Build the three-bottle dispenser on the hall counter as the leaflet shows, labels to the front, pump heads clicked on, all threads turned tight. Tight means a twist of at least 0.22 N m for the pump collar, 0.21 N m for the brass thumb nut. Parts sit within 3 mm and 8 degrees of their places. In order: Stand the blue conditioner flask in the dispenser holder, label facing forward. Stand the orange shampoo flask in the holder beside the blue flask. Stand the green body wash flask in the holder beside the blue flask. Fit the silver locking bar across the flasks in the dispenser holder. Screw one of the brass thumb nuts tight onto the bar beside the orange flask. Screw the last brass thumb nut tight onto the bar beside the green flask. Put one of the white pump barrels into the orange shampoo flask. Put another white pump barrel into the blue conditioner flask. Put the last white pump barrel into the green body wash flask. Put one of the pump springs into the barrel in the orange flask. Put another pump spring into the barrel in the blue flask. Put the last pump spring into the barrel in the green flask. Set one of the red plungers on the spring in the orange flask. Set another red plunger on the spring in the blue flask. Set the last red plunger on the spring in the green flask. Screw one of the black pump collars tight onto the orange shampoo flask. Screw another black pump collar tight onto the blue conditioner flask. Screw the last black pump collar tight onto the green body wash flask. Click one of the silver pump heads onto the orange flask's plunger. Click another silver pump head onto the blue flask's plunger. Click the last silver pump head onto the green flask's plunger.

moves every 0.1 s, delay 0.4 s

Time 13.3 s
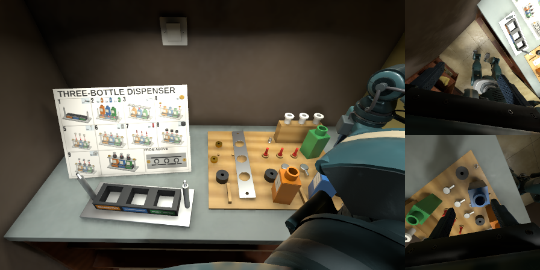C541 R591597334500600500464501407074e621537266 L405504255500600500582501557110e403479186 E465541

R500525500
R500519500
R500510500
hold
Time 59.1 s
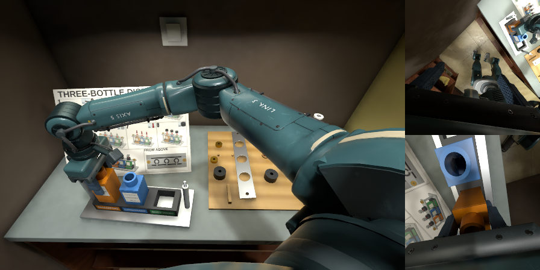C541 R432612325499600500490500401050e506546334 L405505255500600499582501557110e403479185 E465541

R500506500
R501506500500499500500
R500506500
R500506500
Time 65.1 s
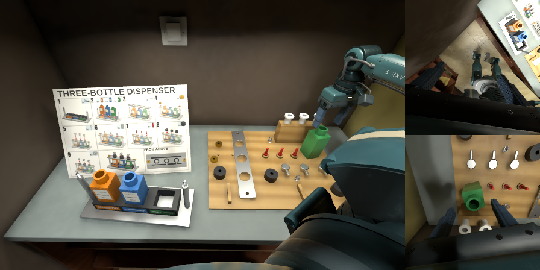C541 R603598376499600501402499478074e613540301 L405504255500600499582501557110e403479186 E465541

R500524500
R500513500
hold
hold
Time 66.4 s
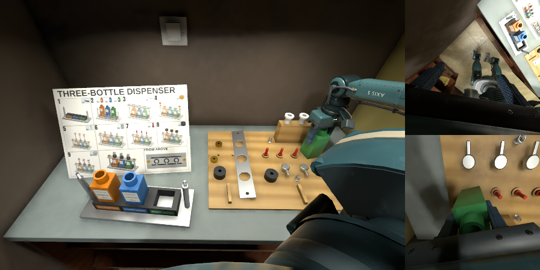C541 R602618377499600501402499479050e611540305 L405504255500600499582501557110e403479186 E465541

R495470498500495500500
R484460494500485500500e506502488 Le500499500
R473458489500474500500e506503489
R464467486500466500500e504502491
R460478483499462500500e503500495
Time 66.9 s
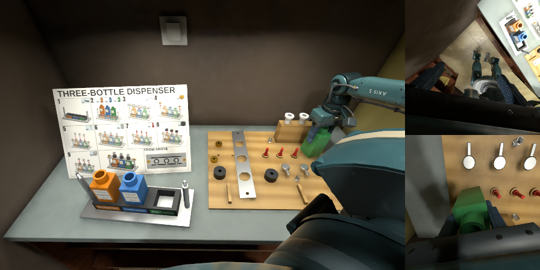C541 R601612376499600501403499476050e612540303 L405504255500600499582501557110e403479185 E465541

R458486483499460500500e501500498
R458489482499459501500e500500501
R458491483500460501500e498500503
R458492483500460500500e497500506
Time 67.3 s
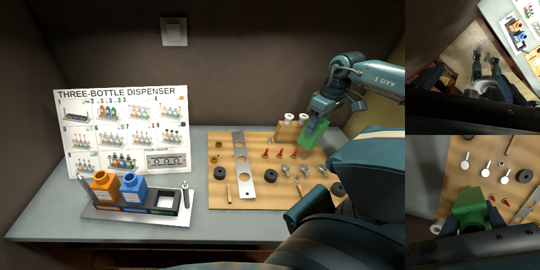C541 R590600372499600501418500443050e613541299 L405505255500600500582501557110e403479186 E465541

R459492483500460500500
R458492483499460501500
R458492483499460501500
R458492483500460500500
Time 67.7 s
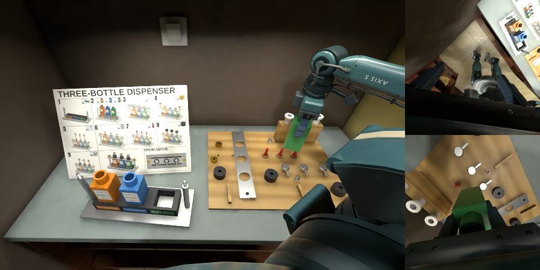C541 R573595364499600501463500407050e613541299 L405504255500600499582501557110e403479186 E465541

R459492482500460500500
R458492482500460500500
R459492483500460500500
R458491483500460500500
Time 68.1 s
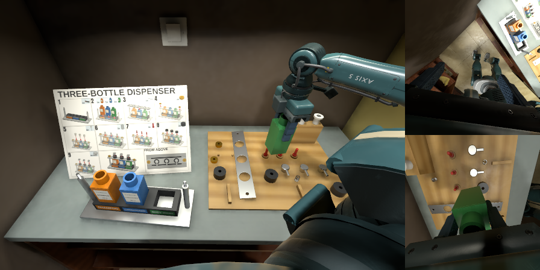C541 R553592356499600500528501404050e610540305 L405505255500600499582501557110e403479185 E465541

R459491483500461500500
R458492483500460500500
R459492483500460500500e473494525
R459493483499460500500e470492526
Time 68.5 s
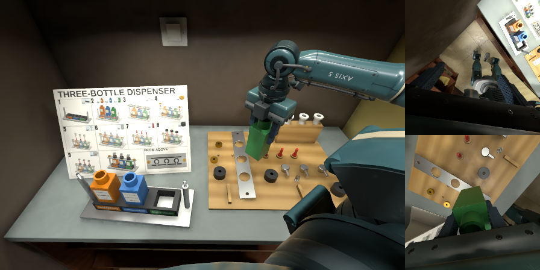C541 R536588348499600501576501435050e604539314 L405505255500600499582501557110e403479185 E465541

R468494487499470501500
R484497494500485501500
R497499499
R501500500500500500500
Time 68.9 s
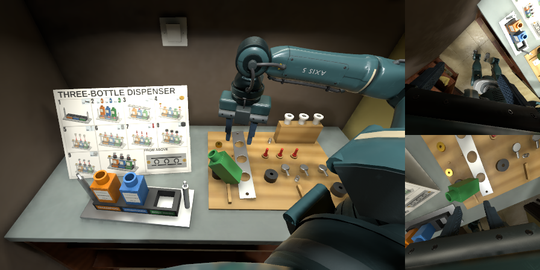C541 R519585341500600501599501487045e593537326 L405505255499600500582501557110e403479185 E465541

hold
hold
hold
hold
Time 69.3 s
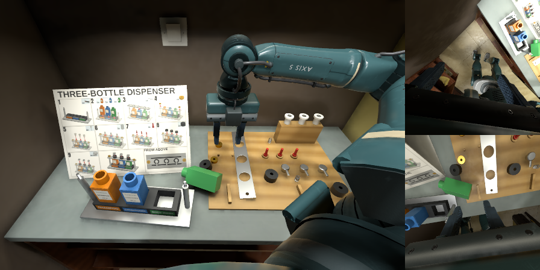C541 R515584340499600501600501501045e590536328 L405505255500600500582501557110e403479185 E465541

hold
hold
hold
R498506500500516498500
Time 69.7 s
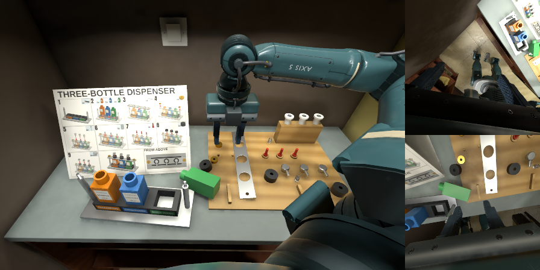C541 R515584340499600500600501501045e590536328 L405505255500600499582501557110e403479185 E465541

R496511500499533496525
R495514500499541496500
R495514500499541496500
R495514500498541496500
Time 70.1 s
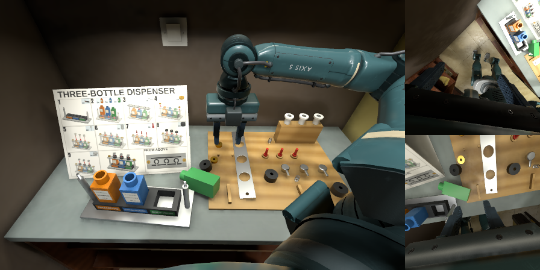C541 R515585340500600500600500493045e589537328 L405505255500600500582501557110e403479185 E465541

R494514499497542497500
R494514499496541497500e494500503
R493514499496541498500
R493513500496542498500
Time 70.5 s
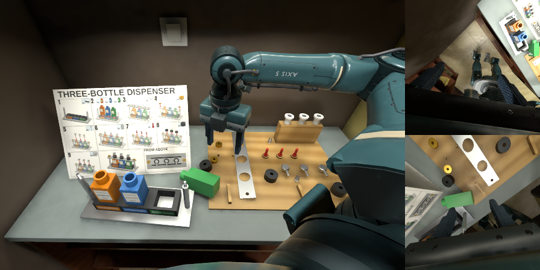C541 R513590340505600497584494445070e586538331 L405505255500600499582501557110e403479185 E465541

R493514499496541499500
R492515499496541500500
R492516499496541500500
R492520500495540501500
